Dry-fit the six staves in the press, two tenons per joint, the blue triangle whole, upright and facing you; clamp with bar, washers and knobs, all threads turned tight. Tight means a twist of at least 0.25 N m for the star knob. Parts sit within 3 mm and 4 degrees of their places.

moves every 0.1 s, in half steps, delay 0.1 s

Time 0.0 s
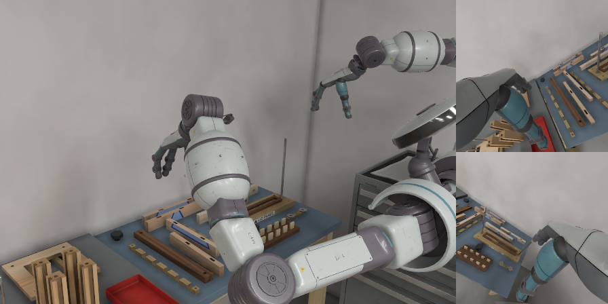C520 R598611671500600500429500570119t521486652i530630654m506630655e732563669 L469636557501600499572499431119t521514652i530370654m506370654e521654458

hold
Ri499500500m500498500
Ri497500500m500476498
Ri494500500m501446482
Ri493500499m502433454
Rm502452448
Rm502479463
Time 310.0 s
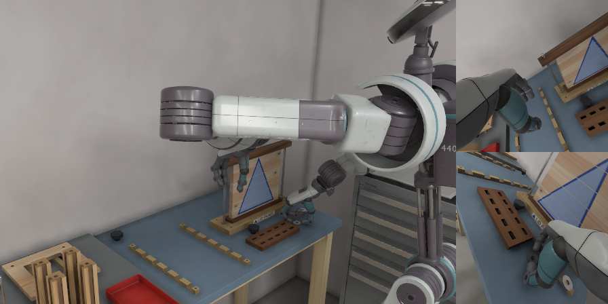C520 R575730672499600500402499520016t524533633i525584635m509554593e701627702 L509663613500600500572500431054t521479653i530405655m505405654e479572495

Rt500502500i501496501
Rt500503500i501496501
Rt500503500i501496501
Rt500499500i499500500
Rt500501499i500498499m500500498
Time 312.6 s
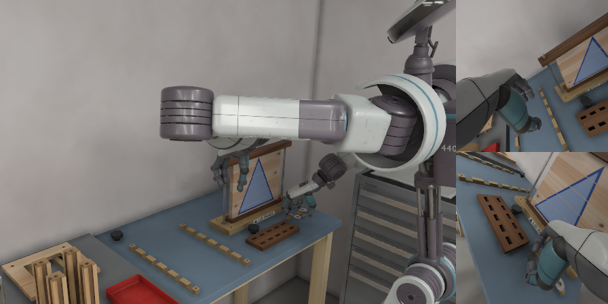C520 R576723672500600500402500520012t524535633i526580635m509555581e702623703 L509663613500600500572500431054t521479653i530405655m505405654e479572495

R480426497498506499500
R469412494500510500500
R462404494500512500500e472476517
R459400492500514500500e464476518
R458398493501514498500e457476518
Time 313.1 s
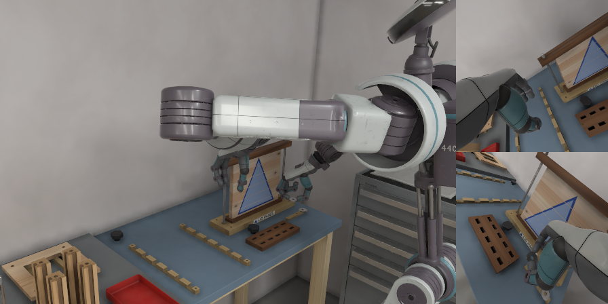C520 R569701670500600500404500528012t524535633i526580635m509555581e699618706 L509663613500600500572500431054t521479653i530405655m505405654e479572495

R456398492501514498500e452476517
R457398490498514499500e450476517
R459400492498514499500e448476516
R458398493500514500500e442472517
R456396495500514500500e438468516
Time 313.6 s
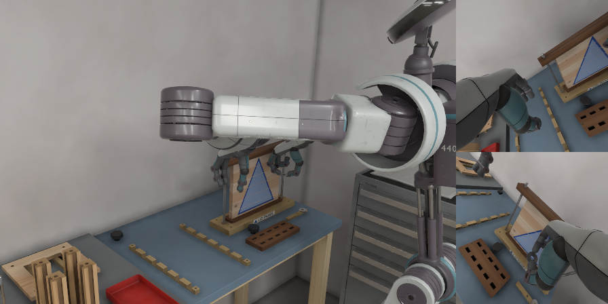C520 R558674668500600499409500541012t524535633i526580635m509555581e687612710 L509663613500600500572500431054t521479653i530405655m505405654e479572495

R458400493501514498500e435466514
R458398493501514498500e432464511
R458396493500514500500e431460508
R458404493500514500500e430462507
R449416492500514500500e422464504
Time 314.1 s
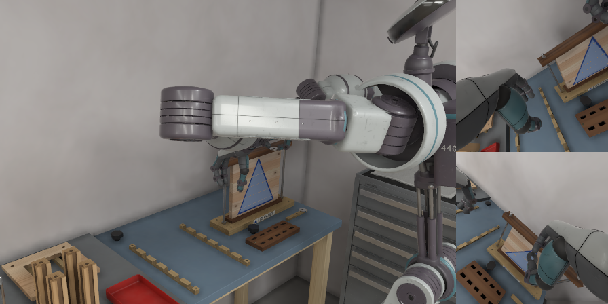C520 R546647667500600500415500552012t524535633i526580635m509555581e671603713 L509663613500600500572500431054t521479653i530405655m505405654e479572495

R441438488501514498500
R427478488501514498500
R414512488500514500500
R405536486500514500500
R402542484500514500500e400520473
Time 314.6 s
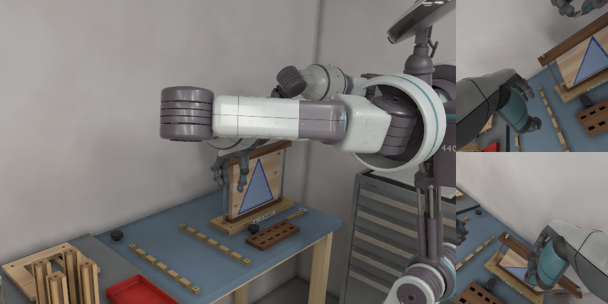C520 R528639664500600499422501563012t524535633i526580635m509555581e648599712 L509663613500600500572500431054t521479653i530405655m505405654e479572495

R406546485502512501500e406518469
R414542485502512501500e417520468
R436534489502510501500e438520473
R458522493e460512483
R481512498500502503500
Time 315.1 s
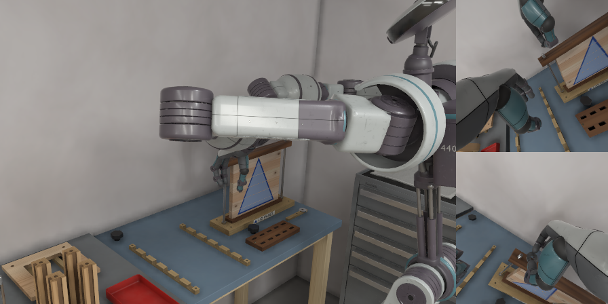C520 R507649660501600500429501571012t524535633i526580635m509555581e625604704 L508663613500600500572500431054t521479653i530405655m505405654e479572495

R494506501
hold
hold
hold
hold
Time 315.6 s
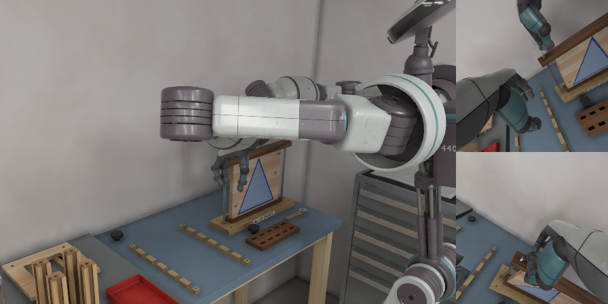C520 R505650660500600500430500571012t524535633i526580635m509555581e623605703 L509663613500600500572500431054t521479653i530405655m505405654e479572495

hold
hold
hold
R502498501
hold
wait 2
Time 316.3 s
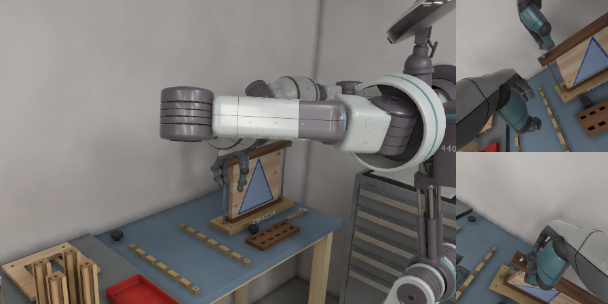C520 R505650660500600500430500571012t524535633i526580635m509555581e623605703 L509663613500600500572500431054t521479653i530405655m505405654e479572495

R494504495502500501500
R490508490504500501500
R487512488504500501500
R487512488504500501500
R492512491
R498510496
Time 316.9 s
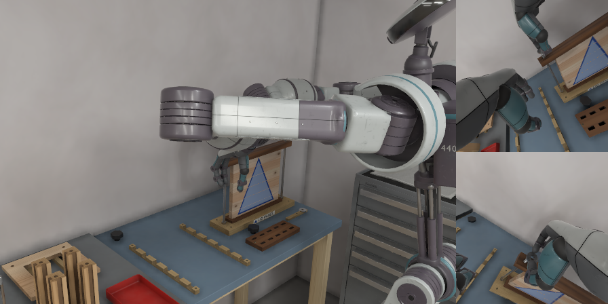C520 R503652658499600502430498571012t524535633i526580635m509555581e620606701 L509663613500600500572500431054t521479653i530405655m505405654e479572495

hold
R502502501
Ri501495498m500500499
hold
hold
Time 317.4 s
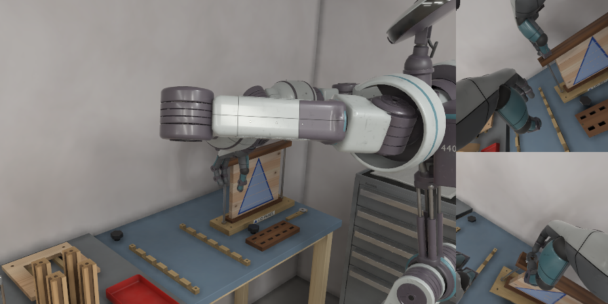C520 R503653657499600503430497571012t524535633i526580635m509555581e619606701 L509663613500600500572500431054t521479653i530405655m505405654e479572495

hold
R498500499498500499500
R500500497
hold
hold
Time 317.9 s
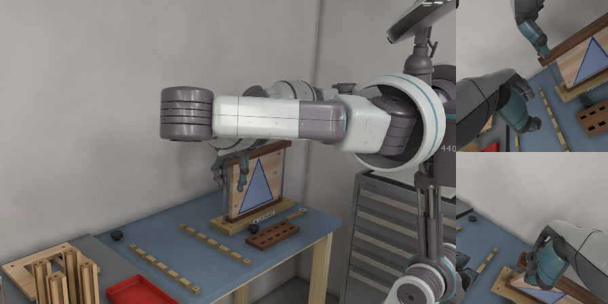C520 R503653657500600502430498571012t524535633i526580635m509555580e619606701 L509663613500600500572500431054t521479653i530405655m505405654e479572495

hold
R500500500498500499500
R500502500
hold
R500502500
R500504500
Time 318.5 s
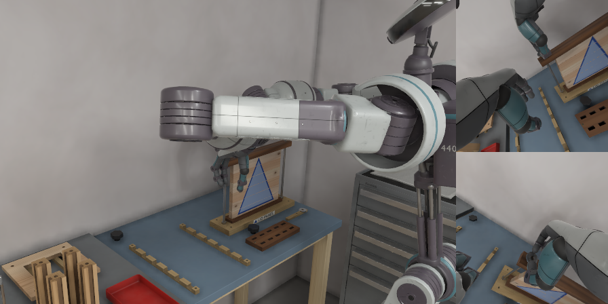C520 R503653657500600501430499571012t524535633i526580635m509555580e619607701 L509663613500600500572500431054t521479653i530405655m505405654e479572495

hold
R502506501
R502506501
R500510500
R500510500
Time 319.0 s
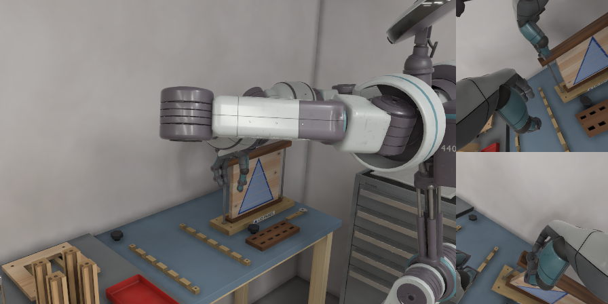C520 R503655657500600501430499571012t524535633i526580635m509555580e619607701 L509663613500600500572500431054t521479653i530405655m505405654e479572495

R500512500
R500510500
hold
R500502497
Rt500502500i500498499m500500501
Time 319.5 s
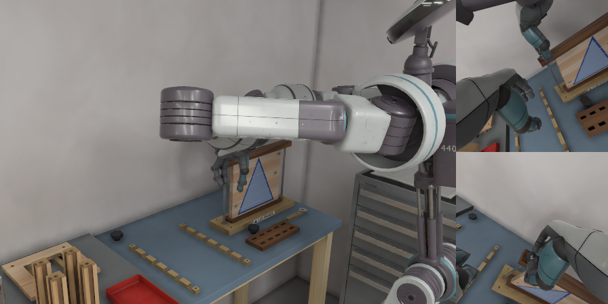C520 R503657657500600501430499571012t524535633i526579635m509555580e620609701 L509663613500600500572500431054t521479653i530405655m505405654e479572495

Rm500500503
Rt500501500m500500502 L500498497
Ri500499500m500500499 L498488493
Rt500499500i501500500 L492472487
Ri500501500 L485450476
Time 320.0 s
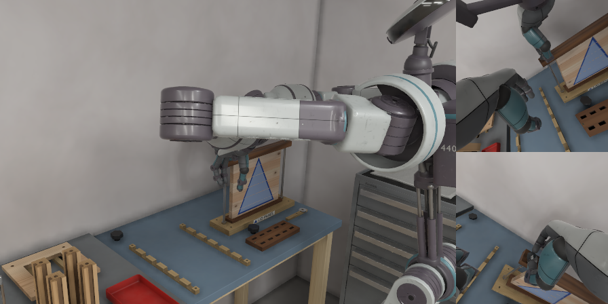C520 R503657657500600501430499571012t524535634i526579635m509555582e619609700 L508661612500600500572500430054t521479653i530405655m505405654e479572494

R500496500t500498500 L480432467e520476437
R500488500t500497500i499504500m500500502 L474424468e522474434
R503476500t500494500i499507500m500499507 L464426481500502500500e521478446
R518466503t500492501i499509500m500499509 L450444507e510482477
R535462506t500495500m500500508e526476519 L438458533e498482509
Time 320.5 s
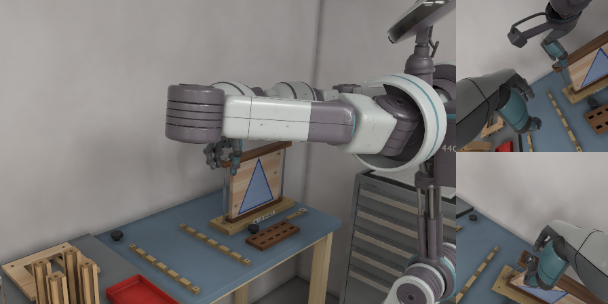C520 R503654657500600502430499571019t524530633i525585635m509554585e619607701 L501644606500600501571501430054t521479653i530405655m505405654e484567479

R566472512498500499500m500501505e552482527 L429474554e492482534
R590482517e577490530 L425478566e490480547
R608494516m500500502e593498532 L426484569500502500500e486482555
R615500514e600500530 L426484569e488484556
R615500514e605498526 L426482565e489486554
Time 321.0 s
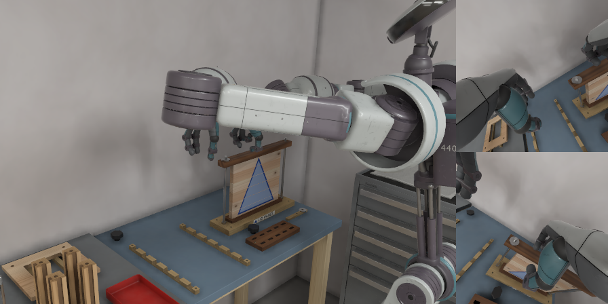C520 R524649660500600501430499571025t524527634i525590635m509554592e635604707 L482638621501600500570499429054t521479653i530405655m505405654e482562488

R614500515e609494522 L432484557e493488550
R612508517e611496518 L450492543e494492538
R606514519e612498511 L468494529
R591534526e606508505 L485496514
R573556530e597514498
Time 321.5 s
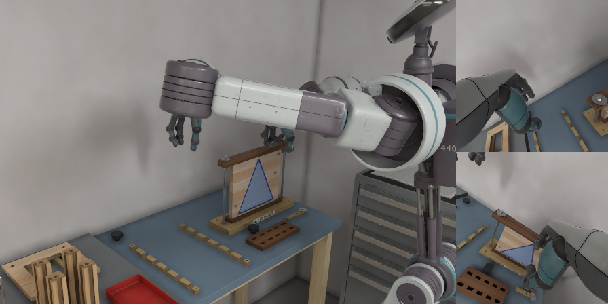C520 R552650665500600501430499571025t524527634i525590635m509554593e663604713 L468635633501600500570500429054t521479653i530405655m505405654e480559499

R556584535e586526492
R543592542e578526489
R539598544e574526485
R539600544e569524484
R539598544499500502500e565522484
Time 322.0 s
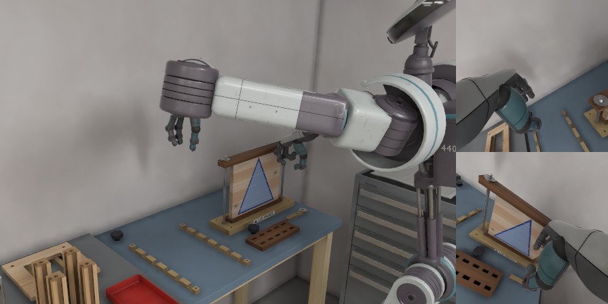C520 R566673675501600501430500571025t524527634i525590635m509554593e686609711 L468635633500600500571500429054t521479653i530405655m505405654e480559500

R540600543e559520484
R540600543e553520482
R539598544e546518482
R539600544e540518483
R539600542e534518485
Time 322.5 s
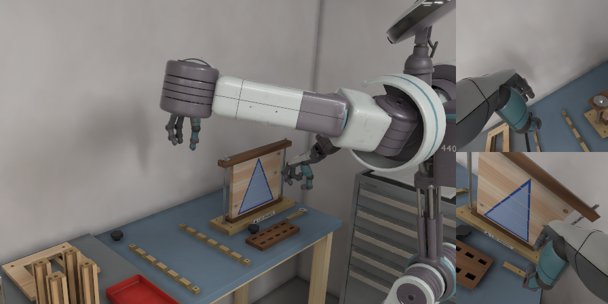C520 R576699686501600500429500571025t524527634i525590635m509554593e700614707 L468635633500600501571500429054t521479653i530405655m505405654e480559499

R536594542e528516486
R536586539e522516487
R528566529e516514489
R518544519e510510493
R507520510
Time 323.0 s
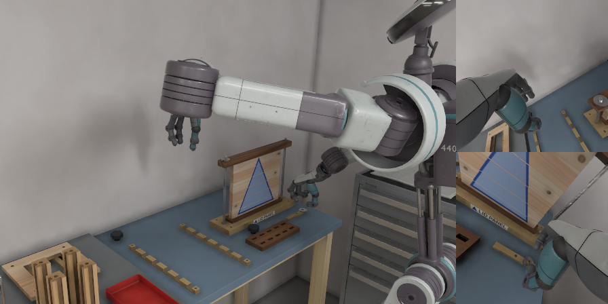C520 R585721696501600500429501571025t524527634i525590635m509554593e707619703 L468635633500600500571500429054t521479653i530405655m505405654e480559500

hold
hold
hold
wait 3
L502502501
hold
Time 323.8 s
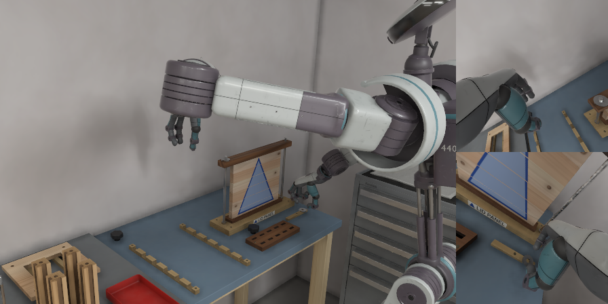C520 R585722697500600500429500571025t524527634i525590635m509554593e707619703 L468635633500600500571500429054t521479653i530405655m505405654e480559500

hold
hold
R500504497500502500500
R501510496
R501516496
R500520497
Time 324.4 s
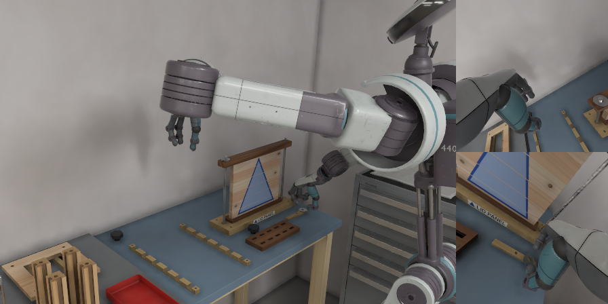C520 R586724696500600500430500572025t524527634i525590635m509554593e707620703 L468635633500600500571500429054t521479653i530405655m505405654e480559500

R498520499
R500518500
hold
R500504500
hold
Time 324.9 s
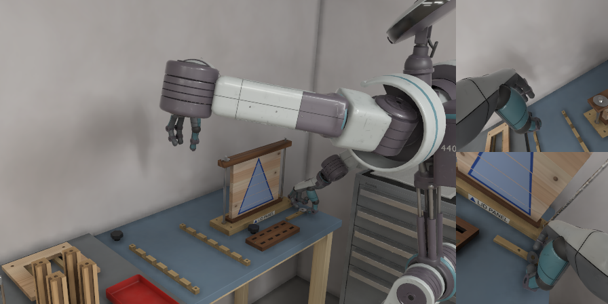C520 R585728696500600500430500571025t524527634i525590635m509554593e706622702 L468635633500600500571500429054t521479653i530405655m505405654e480559500

hold
Rt500502500i500498500
Rt500505500i500495500
hold
Rt500504500i500495500
Ri500495500
Ri501495500
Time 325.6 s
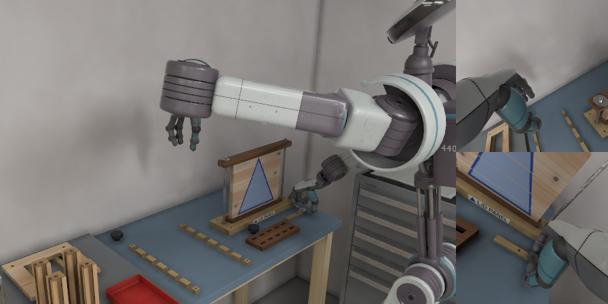C520 R585728696500600500430500571017t524532634i525584635m509554593e706623702 L468635633500600500571500429054t521479653i530405655m505405654e480559500

Rt500502500i501495500
Rt500503500i501495500
Rt500500499i500499499
Rt500502498i500498498m500500498
Rm500499496
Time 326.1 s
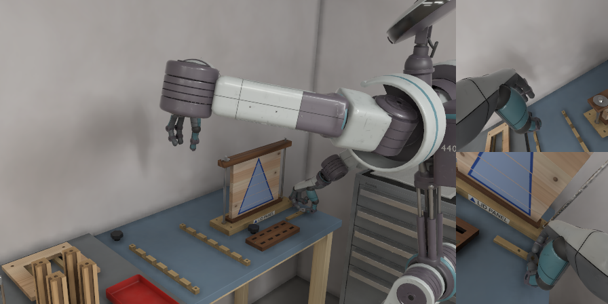C520 R585727696500600500430500571014t524533633i526579635m509554593e706622702 L468635633500600500571500429054t521479653i530405655m505405654e480559500

Rt500503499i500497499
Rm500500496
Rm500500496
Rm500500496
Rm500500496
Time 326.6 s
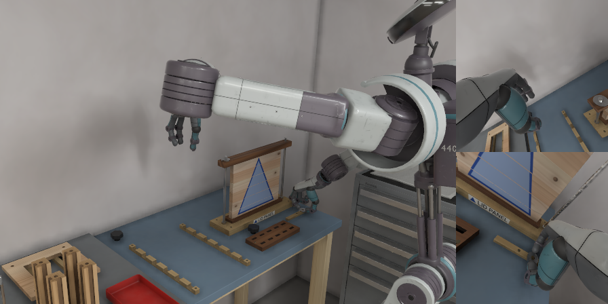C520 R585727696500600500430500571012t524534633i526580635m509554586e706622702 L468635633500600500571500429054t521479653i530405655m505405654e480559500

R502496501
R502490501m500501497
R499484502
R498480499 L500498500
R498480499i500497500
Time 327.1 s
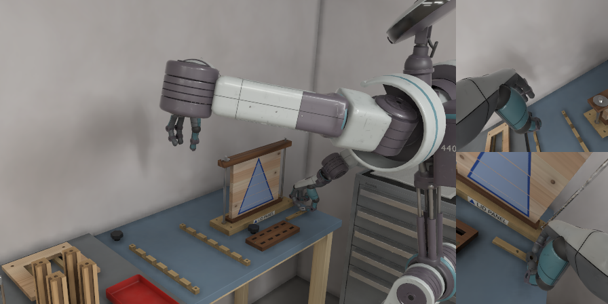C520 R585725696500600500430500572011t524535633i526579635m509555582e707622702 L468635633500600500571500429054t521479653i530405655m505405654e480559500

R498482499t500501500m500500501
R500490500m500500502
Rm500500503
Rt500502499i501497499
hold
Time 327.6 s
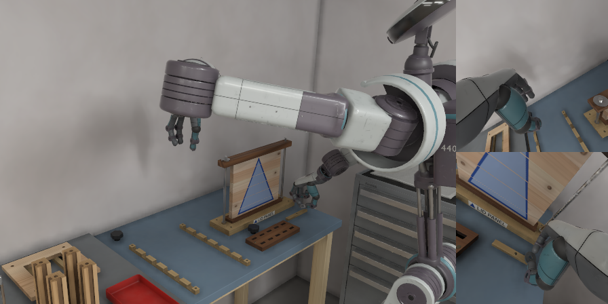C520 R585722696500600500430500571011t524535633i526578636m509555584e708620702 L468635633500600500571500429054t521479653i530405655m505405654e480559500

hold
R504500495
R507500490
R513500482e508494499
R518500476e511494498
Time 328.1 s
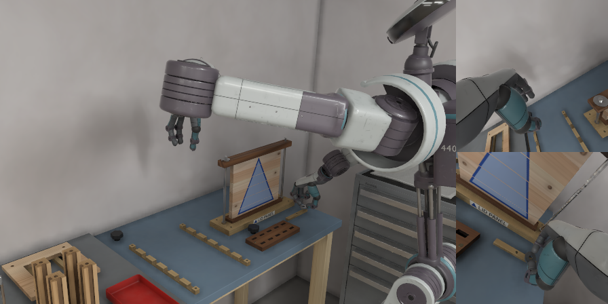C520 R586722695500600500430500571011t524535633i527578636m509555585e708620702 L468635633500600500571500429054t521479653i530405655m505405654e480559500

R522498474e515496496
R523500472e516500495
R522500471e516500495
R520502473e514500495
R518508476e509502494
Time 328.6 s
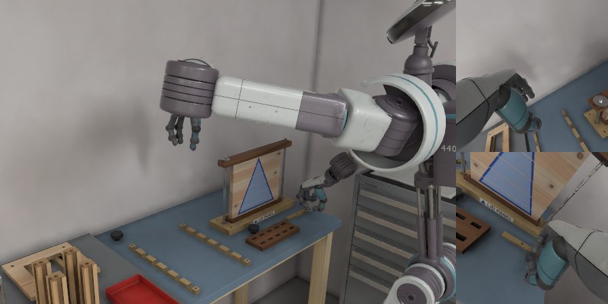C520 R592722688500600500430500571011t524535633i527578636m509555585e712619701 L468635633500600500571500429054t521479653i530405655m505405654e480559500

R512512484e505504496
R507520490
R504528495
R499524502
R499518502
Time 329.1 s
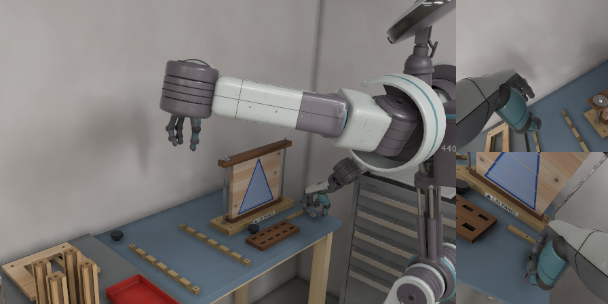C520 R594727684500600500430500571011t524535633i527578636m509555585e713621700 L468635633500600500571500429054t521479653i530405655m505405654e480559500

R501512498
R501506498
hold
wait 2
R500502500
R500504500
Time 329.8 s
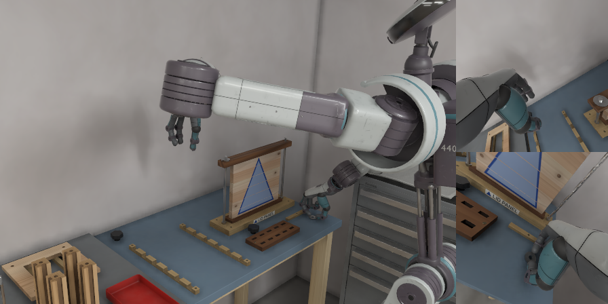C520 R594729685500600500430500571011t524535633i527578636m509555585e712623700 L468635633500600500571500429054t521479653i530405655m505405654e480559500

hold
hold
Rt500501500i500497499
Ri500499500
Rt500499500i500501500
hold
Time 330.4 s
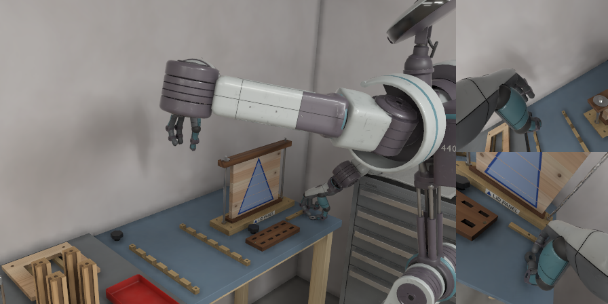C520 R594729684500600500430500571011t524535633i526578636m509555585e712623700 L468635633500600500571500429054t521479653i530405655m505405654e480559500

Rt500498500i500502500
Rt500497500i499505500m500500503
Rt500494500i499508499m500500505
Rt500492500i499509500m500500506
Rt500495500i499509500m500500505
Ri499508500
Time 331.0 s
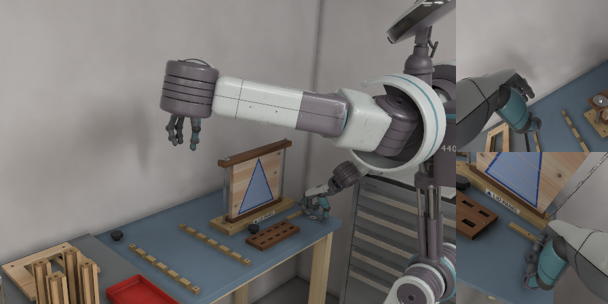C520 R595729684500600500430500571023t524527633i526585635m509554590e712623700 L468635633500600500571500429054t521479653i530405655m505405654e480559500

Ri499507500
Rt500501500m500500501
Ri499502501
hold
Ri499501501
hold
Ri500500501
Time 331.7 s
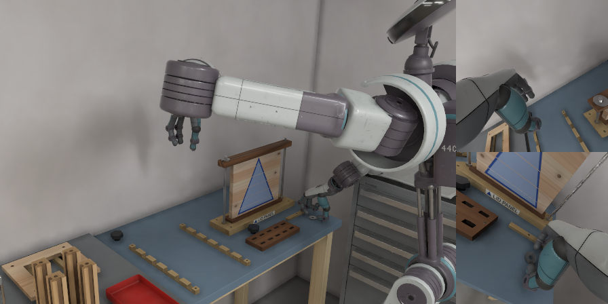C520 R594729684500600500430500571026t524527633i525591635m509554593e712623700 L468635633500600500571500429054t521479653i530405655m505405654e480559500

Ri500499501
R500500500
R498498499i500499500
R497500498
R495500496500500500500i500498500
R498504496i500499500
R500506497
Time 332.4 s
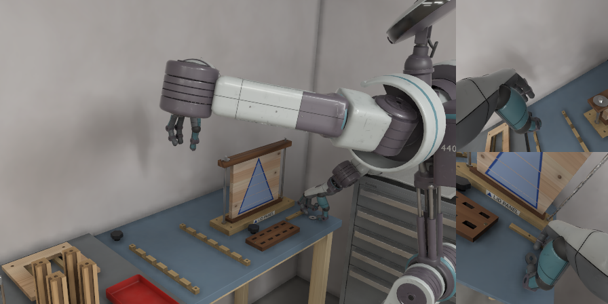C520 R594729684500600500430500571025t524527633i525590636m509554593e712623700 L468635633500600500571500429054t521479653i530405655m505405654e480559500

Ri500499499
hold
hold
Rt500503500i500496500
Rt500505500i500496500
Ri501495500
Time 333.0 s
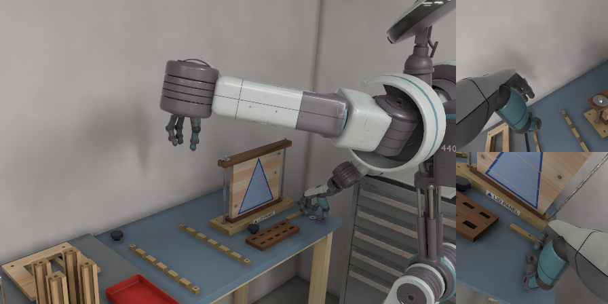C520 R594729684499600501430499572023t524528633i525589635m509554593e712624700 L468635633500600500571500429054t521479653i530405655m505405654e480559500

Ri501495500
Ri501495500
Rt500501500i500496501
Rt500502500i500496501
Rt500503500i500495500
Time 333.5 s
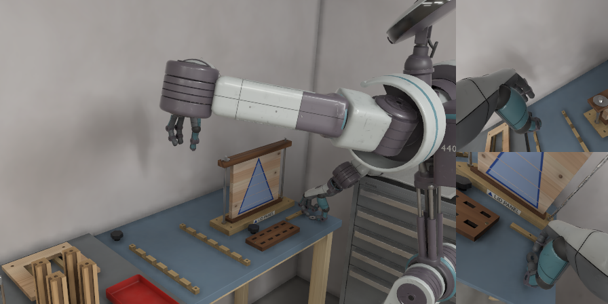C520 R594730684500600500430499571015t524533633i526582635m509554593e712624700 L468635633500600500571500429054t521479653i530405655m505405654e480559500

Rt500503500i501495500
Rt500503500i501495500
Rt500499499i500499499
Rt500502498i500497498m500500498
Rm500499496
